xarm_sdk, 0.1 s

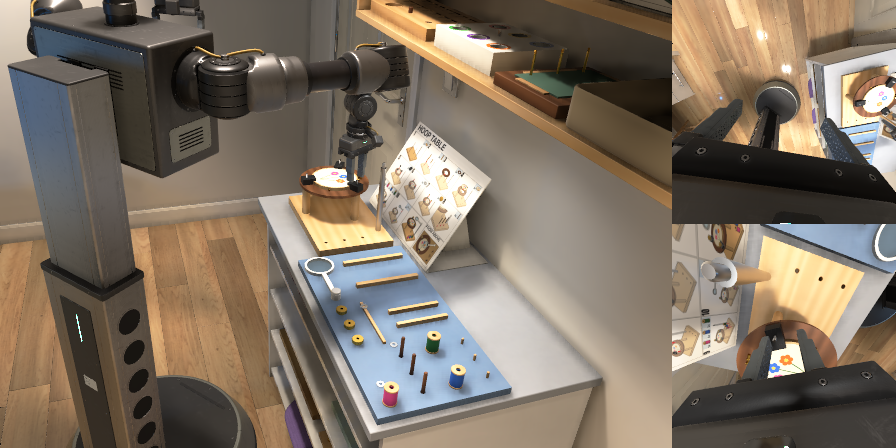R 570 -280 180, 0 0 -100, -99 16 0, 36. L 421 223 498, 0 0 -100, 42 -91 0, 110. Base. Camera -809 -1058 930, 74 45 -50, 54 -84 5
right.set_servo_cartesian([570.1, -279.5, 180.0, -179.9, -0.1, -99.2])
right.set_gripper_position(280)
left.set_servo_cartesian([420.8, 222.6, 498.1, 179.9, 0.1, 25.0])
left.set_gripper_position(850)
base.move(0.0, 0.0, 0.0)

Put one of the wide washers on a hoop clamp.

right.set_servo_cartesian([523.1, -295.0, 184.6, -179.9, -0.1, -102.5])
left.set_servo_cartesian([420.1, 221.6, 498.6, 180.0, 0.0, 25.0])
base.move(0.1, -0.1, 0.0)
